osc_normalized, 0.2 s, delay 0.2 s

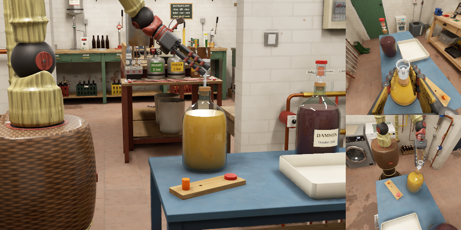R 611 121 374, 70 -33 -63, -41 -91 1, 34. Camera 32 -1399 527, 29 94 -20, 96 -29 -1

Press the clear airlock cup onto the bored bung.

[-0.003, -0.003, -0.045, 0.000, 0.000, 0.000, 0.62]
